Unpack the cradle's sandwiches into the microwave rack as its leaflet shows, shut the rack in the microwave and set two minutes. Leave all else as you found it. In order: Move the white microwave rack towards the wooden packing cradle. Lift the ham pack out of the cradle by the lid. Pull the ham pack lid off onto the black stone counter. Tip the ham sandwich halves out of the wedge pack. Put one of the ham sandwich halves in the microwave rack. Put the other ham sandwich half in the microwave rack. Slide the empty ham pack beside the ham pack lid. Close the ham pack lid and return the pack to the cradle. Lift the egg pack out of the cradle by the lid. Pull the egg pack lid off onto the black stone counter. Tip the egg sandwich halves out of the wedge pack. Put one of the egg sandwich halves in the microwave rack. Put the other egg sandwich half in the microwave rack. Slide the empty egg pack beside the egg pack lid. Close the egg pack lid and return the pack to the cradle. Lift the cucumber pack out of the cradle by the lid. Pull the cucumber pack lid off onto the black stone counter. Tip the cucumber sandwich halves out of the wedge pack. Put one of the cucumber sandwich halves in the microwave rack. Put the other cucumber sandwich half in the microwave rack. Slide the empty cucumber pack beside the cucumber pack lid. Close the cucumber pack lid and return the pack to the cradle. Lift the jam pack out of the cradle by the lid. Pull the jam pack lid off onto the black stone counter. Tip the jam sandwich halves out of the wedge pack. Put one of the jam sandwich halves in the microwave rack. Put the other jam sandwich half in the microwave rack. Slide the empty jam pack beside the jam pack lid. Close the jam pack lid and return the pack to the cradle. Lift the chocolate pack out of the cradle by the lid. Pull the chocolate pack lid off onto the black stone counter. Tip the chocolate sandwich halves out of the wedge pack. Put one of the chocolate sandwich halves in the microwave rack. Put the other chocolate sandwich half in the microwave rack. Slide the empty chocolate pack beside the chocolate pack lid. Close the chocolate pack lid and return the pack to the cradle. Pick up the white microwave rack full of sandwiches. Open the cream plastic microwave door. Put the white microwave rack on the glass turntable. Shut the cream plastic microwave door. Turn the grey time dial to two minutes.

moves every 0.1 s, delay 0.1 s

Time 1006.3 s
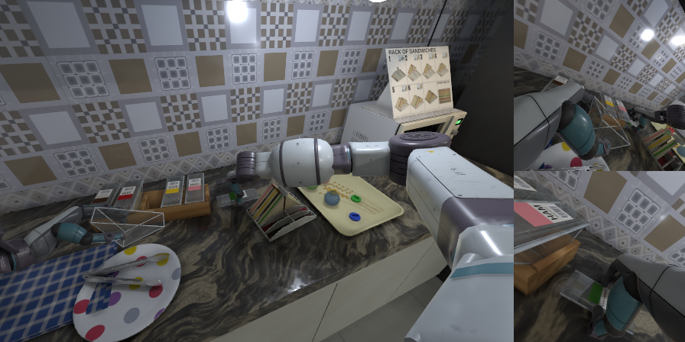C535 R481646416499600500469499595026t524525633i525590634m508554589e597565358 L408610345581548533538499407051t522478653i530406655m506406655e383632198 E466535

Rm501500496
Rm501500496
hold
Rm500500496
hold
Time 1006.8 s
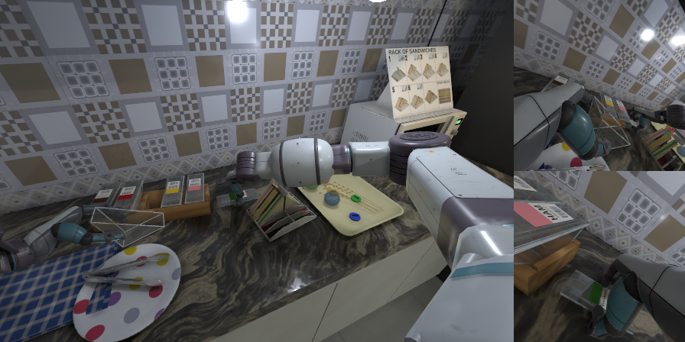C535 R481646416499600500469500595026t524526633i525590634m509554583e597565358 L408610345581548533538499407051t522478653i530406655m506406655e383632198 E466535

R500502500m500500497
R500496500499499501500m500501498
R500487500499499503500e507491499 L502501501
R503473500498499505500 L511503501
R506463497497499507500 L523506502
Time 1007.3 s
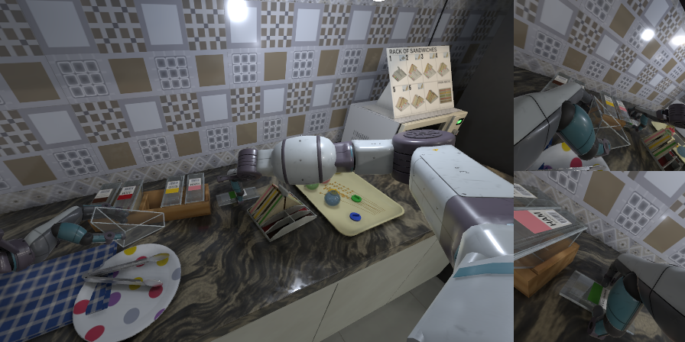C535 R481643415497600499468500595026t524526634i525590634m509555580e599563357 L409610345581548533538499407051t522478653i530406655m506406655e383632198 E466535

R506457492497499509500 L534510503
R506459486496499510500 L541512505
R500469474496498511500 L544514506499501501500
R495480461495498511500e523493488 L544514506
R491492451495498511500e519497489 L544514506
